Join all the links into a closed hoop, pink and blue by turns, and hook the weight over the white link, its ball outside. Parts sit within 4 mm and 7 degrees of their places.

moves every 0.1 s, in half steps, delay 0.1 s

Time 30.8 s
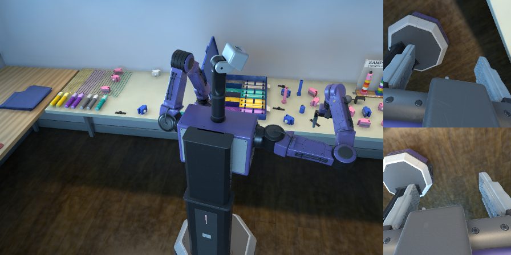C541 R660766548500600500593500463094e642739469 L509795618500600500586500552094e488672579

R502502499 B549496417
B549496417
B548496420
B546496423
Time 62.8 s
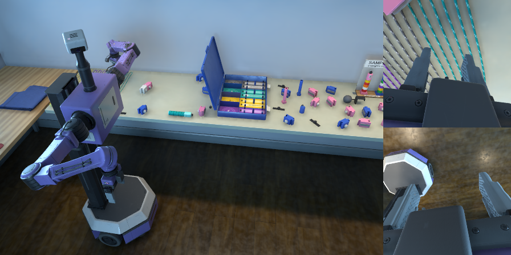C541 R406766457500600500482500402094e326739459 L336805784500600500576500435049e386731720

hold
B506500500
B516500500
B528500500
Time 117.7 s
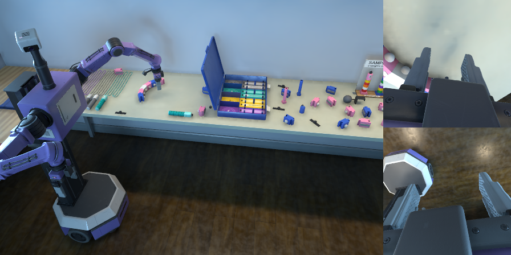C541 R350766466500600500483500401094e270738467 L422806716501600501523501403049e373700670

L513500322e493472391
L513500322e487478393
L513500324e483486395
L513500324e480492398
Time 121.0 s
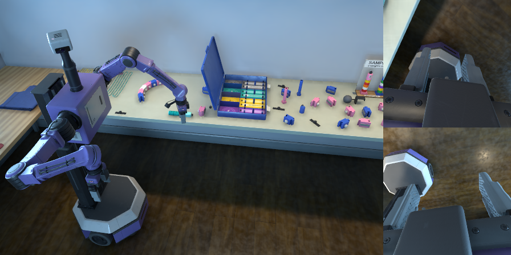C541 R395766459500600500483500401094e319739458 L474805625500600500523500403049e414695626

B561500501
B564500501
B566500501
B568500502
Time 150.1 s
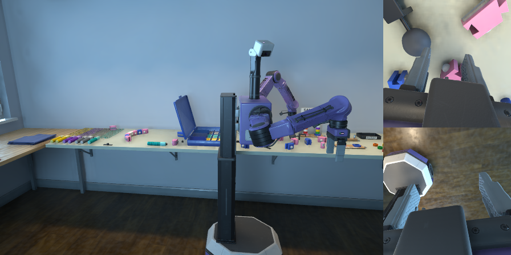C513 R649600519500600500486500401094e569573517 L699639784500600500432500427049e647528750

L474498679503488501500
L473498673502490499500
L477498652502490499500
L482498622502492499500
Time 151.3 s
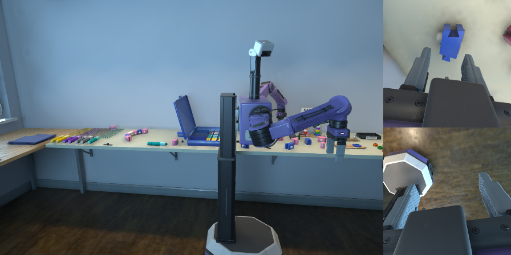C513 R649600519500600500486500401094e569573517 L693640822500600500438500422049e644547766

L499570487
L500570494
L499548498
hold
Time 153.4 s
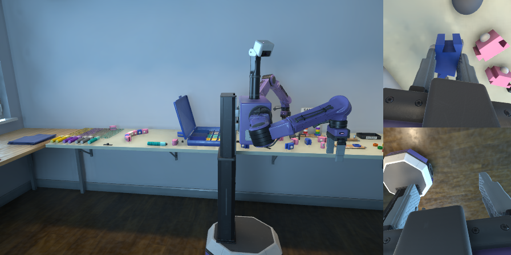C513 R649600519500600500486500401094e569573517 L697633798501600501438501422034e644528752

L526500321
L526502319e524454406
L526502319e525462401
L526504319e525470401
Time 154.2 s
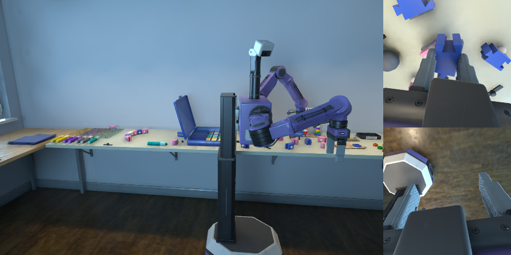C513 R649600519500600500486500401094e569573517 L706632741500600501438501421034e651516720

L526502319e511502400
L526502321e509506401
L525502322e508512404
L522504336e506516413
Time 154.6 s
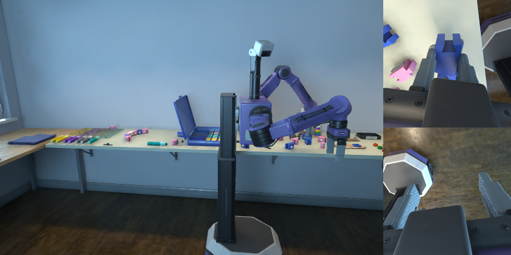C513 R649600519500600500486500401094e569572517 L710632712500600501438501421034e653517703

L517504361e506518429
L513502400e503514449
L507500443e502508473
Le501504491
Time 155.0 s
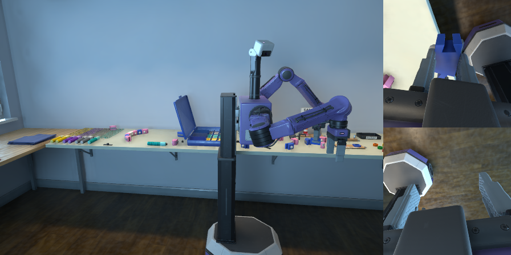C513 R649600519500600500486500401094e569572517 L713633690500600501438501422034e654519693

hold
hold
L500500500
hold
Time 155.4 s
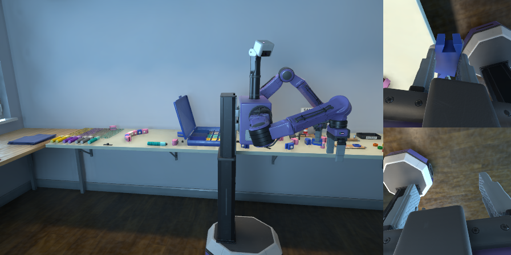C513 R649600519500600500486500401094e569573517 L714633689500600500438500422034e654519693

B499500500
B495500500
B491500500
B486500500
B483500500
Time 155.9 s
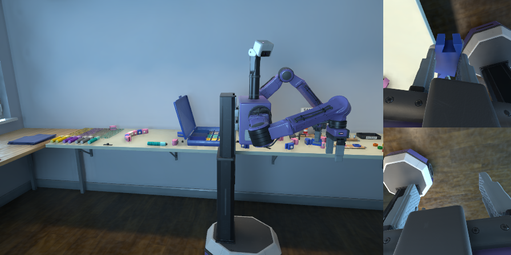C513 R647600519500600500486500401094e566573517 L711633689500600501438500422034e650519694

B479500499
B475500499
B471500499
B468500499
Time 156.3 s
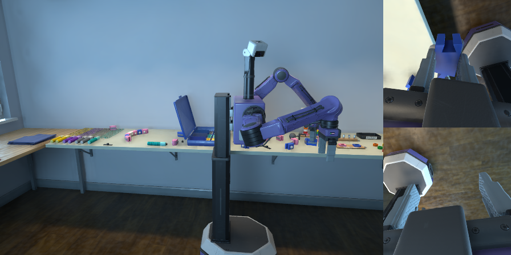C513 R637600520500600500486500401094e556573519 L702633690500600501438500422034e640519695

B464500498
B461500498
B457500499
B454500499
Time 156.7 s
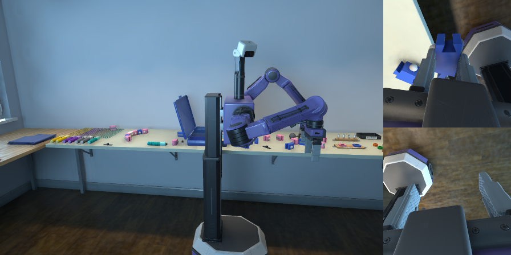C513 R621600522500600500485500401094e539573521 L687633692500600501438500422034e625519697

B451500498
B448500498
B445500498
B442500498
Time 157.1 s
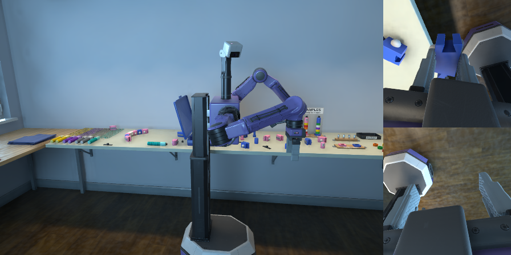C513 R600600525500600500485500401094e517573524 L666633695500600501437500422034e603519700

B440500498
B437500498
B435500498
B433500498
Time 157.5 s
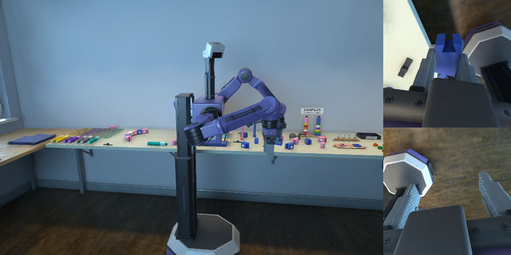C513 R573600529500600500484500401094e490573529 L641633698500600501437500422034e577519704

B431500498
B429500497
B427500497
B426500497
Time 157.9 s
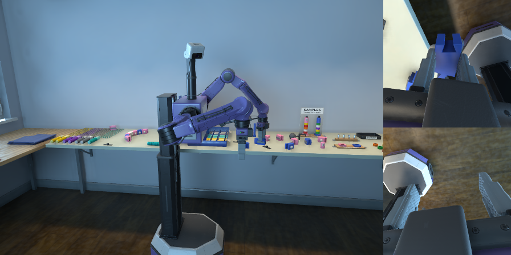C513 R543600533500600500484500401094e460573534 L612633702500600501436500423034e548519708

B425500498
B424500497
B423500497
B422501497
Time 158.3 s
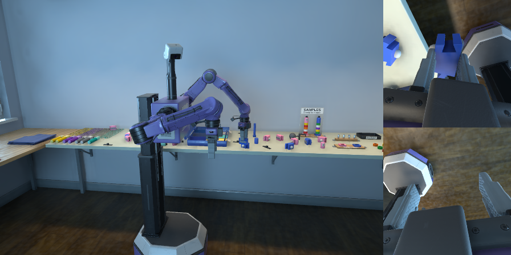C513 R511600538500600500483500401094e427573539 L581633706500600501436500423034e517519713

B421500498
B421500499
B421500499
B422501497
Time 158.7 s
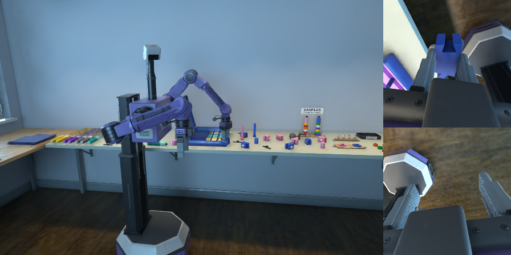C513 R477600544500600500482500402094e394573545 L548633711500600501435500424034e484519718

B422500497
B423500498
B423500498
B424500497
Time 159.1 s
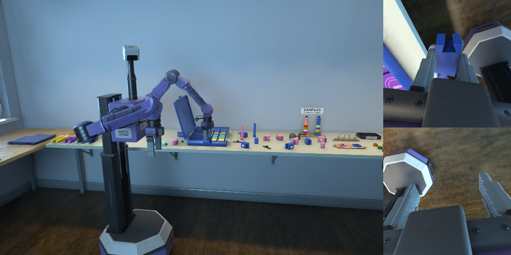C513 R444600549500600500482500402094e360573551 L516633716500600501435500424034e452519724

B425500498
B426500498
B428500497
B430501497
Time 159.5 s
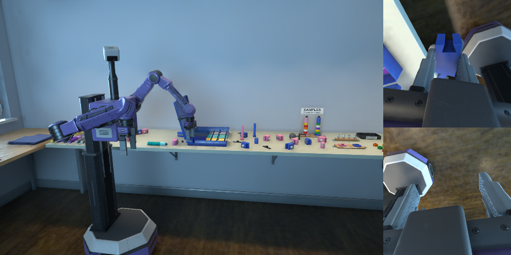C513 R412600555500600500481500402094e329573557 L485633721500600501434500425034e422519729

B432501497
B433500499
B435500501
B438500499
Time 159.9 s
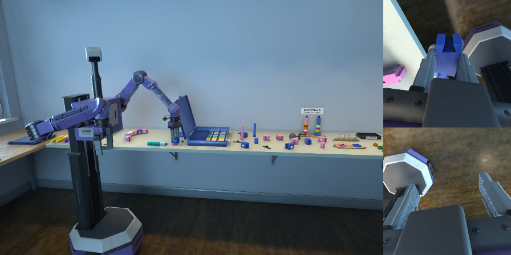C513 R383600560500600500480500402094e300573563 L457633726500600501434501425034e394519734

B441500498
B443500498
B446500498
B449500498
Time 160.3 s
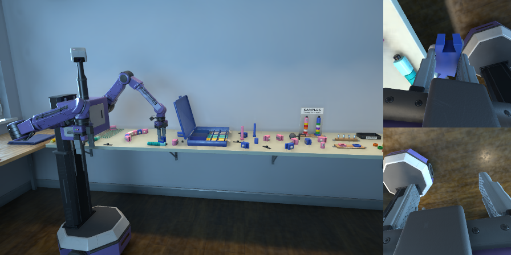C513 R358600564500600500480500402094e276573568 L433633730500600501433500425034e371519739

B452500498
B455500499
B458500499
B462500499
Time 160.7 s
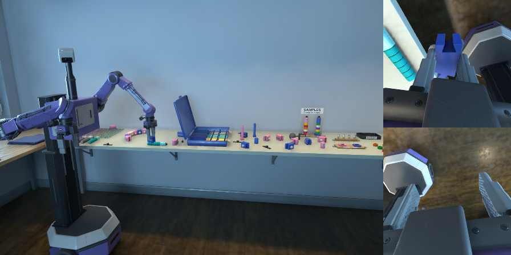C513 R338600568500600500479500402094e256573572 L413633734500600500433500426034e352519743

B466500499
B469500499
B473500499
B476500499
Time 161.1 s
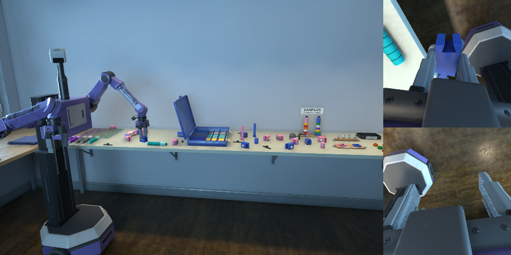C513 R323600571500600500479500402094e243573575 L399633736500600500433500426034e339519745

B480500499
B484500499
B489500500
B492500500
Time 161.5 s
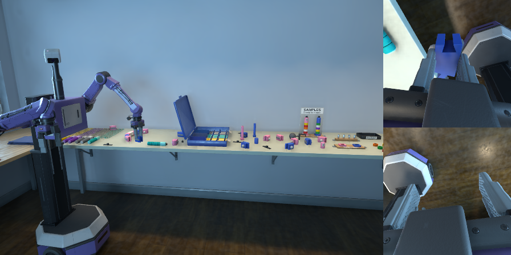C513 R315600573500600500479500402094e236573576 L392633738500600500433501426034e332519746

hold
hold
hold
hold
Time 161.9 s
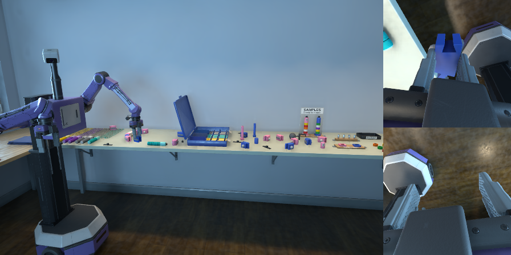C513 R314600573500600500479500402094e235573576 L390633738500600500433500426034e331519747

hold
hold
L487500527
L475500555
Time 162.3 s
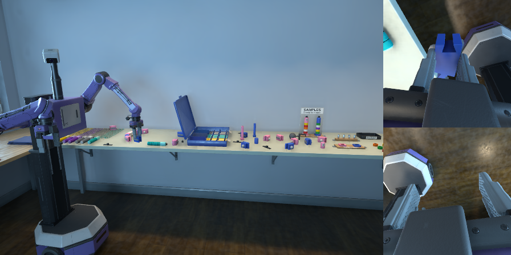C513 R314600573500600500479500402094e235573576 L390633738500600500433500426034e331519747

L460498594500498500500
L448498621
L439498637
L436498645
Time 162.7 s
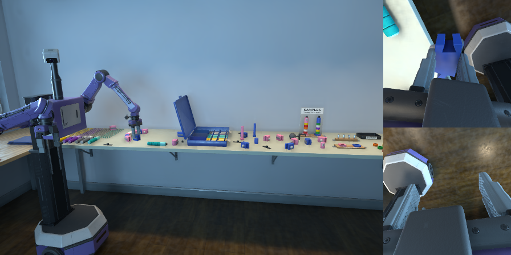C513 R314600573500600500479500402094e235573576 L384633753500600500433500426034e328514757

L434498646501498502500
L435500647
L434500646
L436500640502498499500
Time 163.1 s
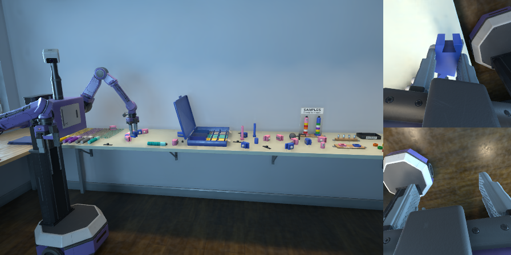C513 R314600573500600500479500402094e235573576 L373632777500600500434500425034e323510772

L445498620
L457498595
L473498561
hold
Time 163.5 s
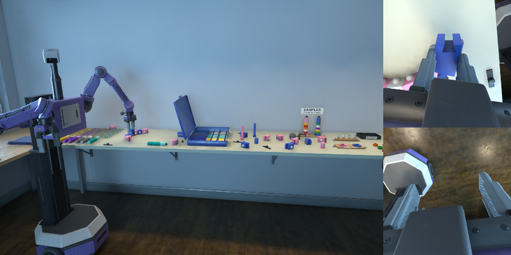C513 R314600573500600500479500402094e235573576 L365632796501600500434500425034e318509781

hold
hold
hold
L500524500
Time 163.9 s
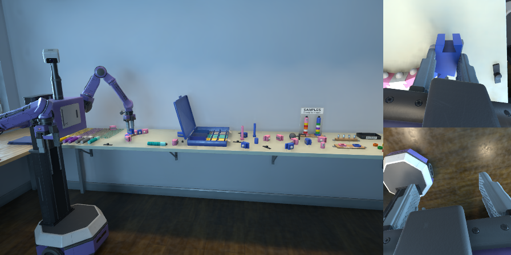C513 R314600573500600500479500402094e235573576 L364632798500600501434501425034e318509782

L498546501
L498556501
L500552500
L500550500
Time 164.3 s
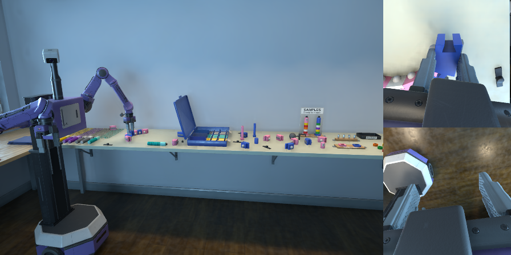C513 R314600573500600500479500402094e235573576 L363639798500600500434500424034e323513784

L498550501500500500500
L498556501
L500556500
L500542500
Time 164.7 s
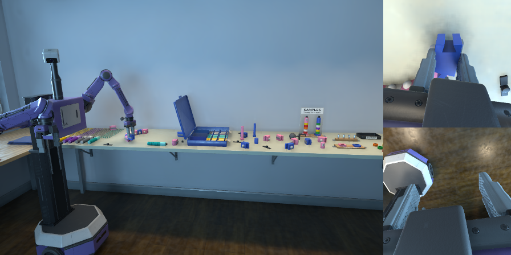C513 R314600573500600500479500402094e235573576 L363648798500600500434500424034e329518786

hold
hold
hold
hold
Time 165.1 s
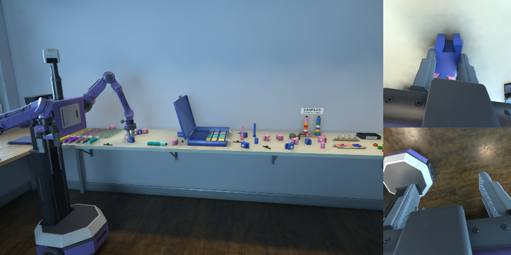C513 R314600573500600500479500402094e235573576 L363652798500600500434500424034e331520786

hold
L500500500500500500515
hold
hold
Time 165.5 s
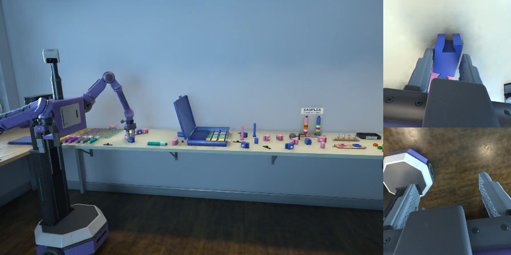C513 R314600573500600500479500402094e235573576 L363652798500600500434500424049e331520786

hold
L501484502
L499452503e470468484
L485434526500494500500
L458436567500488500500
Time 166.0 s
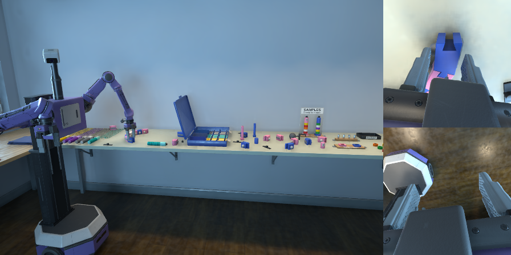C513 R314600573500600500479500402094e235572576 L363648798500600501434501424049e327516785

L432456608500480500500
L414476634498474501500
L405492644498472501500
L402498646501472502500e460506555
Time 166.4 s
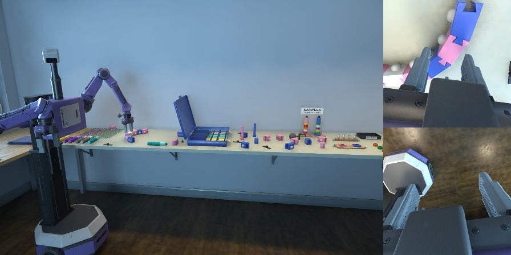C513 R314600573500600500479500402094e235573576 L353640815501600500443500418049e316512795

L400500647501472502500e480512541
L400498647503472501500e498518531
L398498647503470501500e507524534
L398498647503472501500e515532537
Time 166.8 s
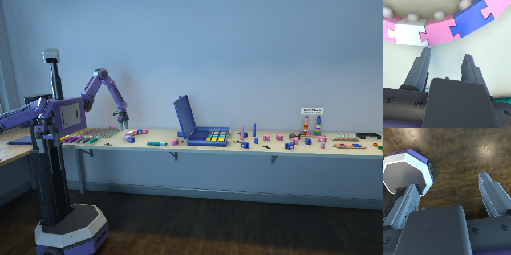C513 R314600573500600500479500402094e235573576 L337640839500600499457500410049e313515801

L396498648501472502500e523542540
L395498646501472502500e530554546
L395496644503472501500e526564554
L396496642503472501500e515570563
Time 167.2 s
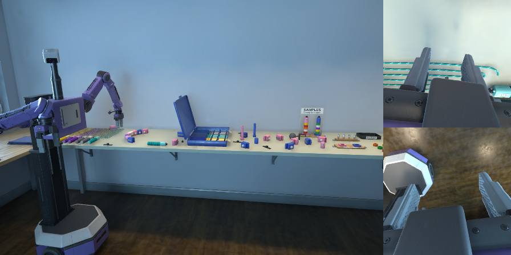C513 R314600573500600500479500402094e235573576 L320640863500600499473499404049e316523809

L394496642502470499500e497578572
L394498642502470499500e484586578
L393498641502470499500e470594579
L394498638503470501500e464606577
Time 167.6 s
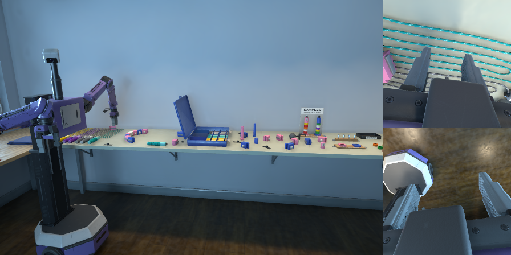C513 R314600573500600500479500402094e235573576 L302639886500600499490499401049e315536822

L404498625503474501500e453606571
L420498606503478501500e454600557
L444500575503484501500e462580544
L467500541
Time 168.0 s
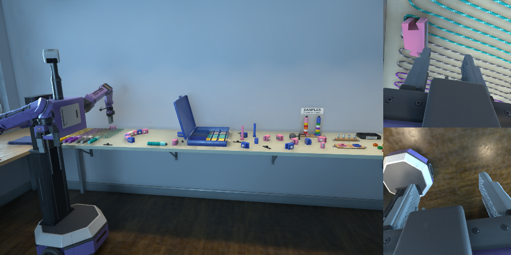C513 R314600573500600500479500402094e235573576 L287639906500600500504500400049e307553832

hold
L497500503
L501500502500500500500
hold
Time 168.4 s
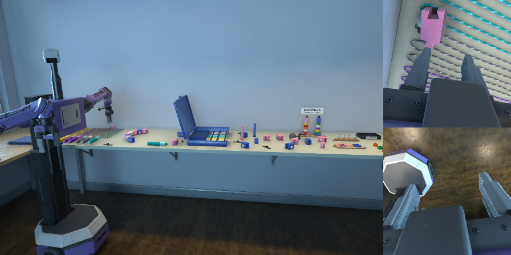C513 R314600573500600500479500402094e235573576 L284639909500600501507501400049e306556833

hold
hold
L500504506501500482500e488516507
L502508514503498464500
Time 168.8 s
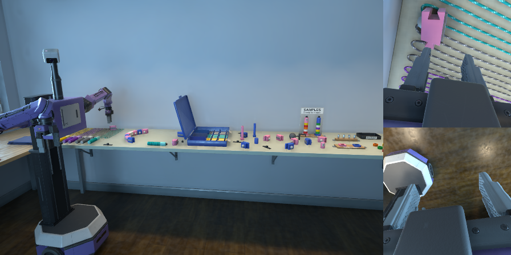C513 R314600573500600500479500402094e235573576 L284639910500600500507500400049e306556833

L500510522503500449500e457558522
L501510528505500442500e449580523
L501510530504500440500
L505512528506502439500
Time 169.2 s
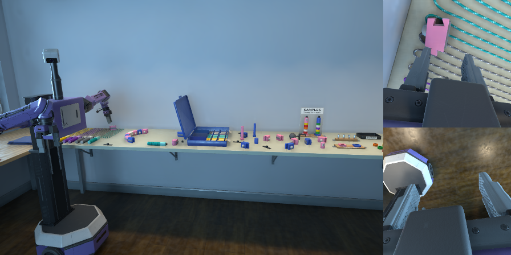C513 R314600573500600500479500402094e235572576 L285640913527596502508500400049e298568837

L513524523504502446500
L522538517504502457500
L531550511501500471500
L535552507e456536492
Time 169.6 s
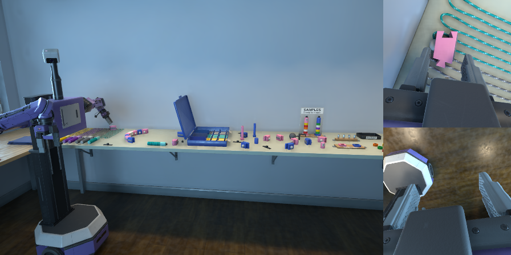C513 R314600573500600500479500402094e235573576 L287645917552585504507500400049e284582837

L528538504e476518495
L516520502
hold
hold
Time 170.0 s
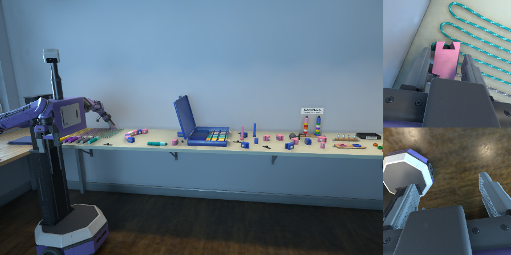C513 R314600573500600500479500402094e235573576 L291651918556582504507500400049e281585837

hold
hold
L500500500500500500460
L500500500500500500460
L500500500500500500460
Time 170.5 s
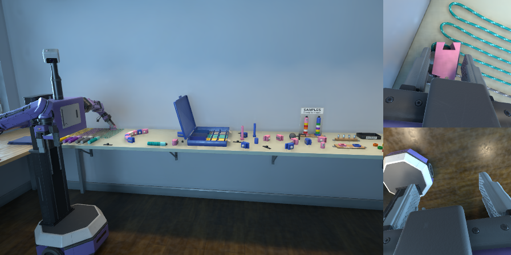C513 R314600573500600500479500402094e235573576 L291651918556582504507500400035e281585837

L500500500500500500490
L497498493500500500490
L494494479500500500490
L491494467
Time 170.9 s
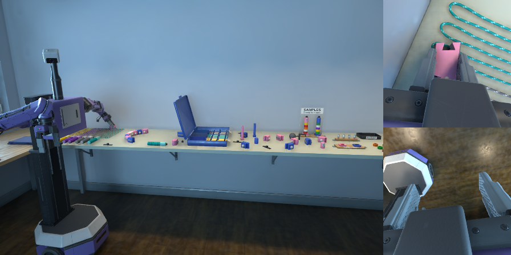C513 R314600573500600500479500402094e235573576 L291651917556582504507500400034e284583837

L493498457
L495504461
L498504473
hold
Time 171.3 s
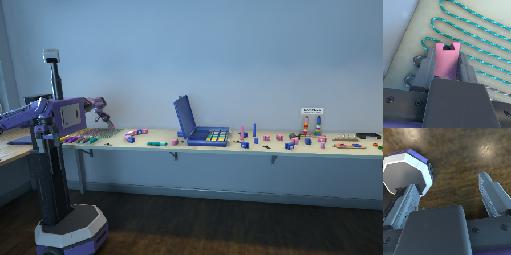C513 R314600573500600500479500402094e235573576 L290651911557582505508500400034e293576838

hold
hold
hold
L500500500500500500515
hold
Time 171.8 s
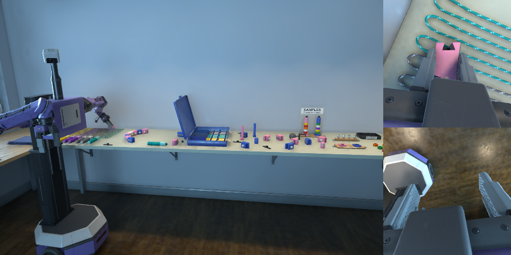C513 R314600573500600500479500402094e235573576 L290651910556583504507500400034e293576838

hold
hold
L500500500500500511500
L500502500498500531500
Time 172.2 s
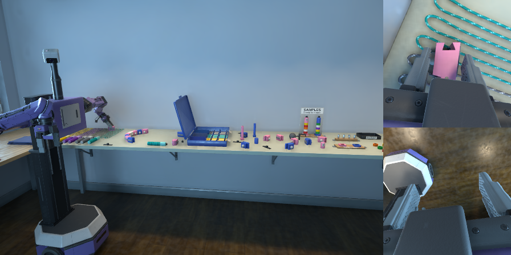C513 R314600573500600500479500402094e235573576 L289651910555583504507500400049e293575838

L500504500498500553500
L498504501496500569500
L496502502496502575500
L496500502497502572500
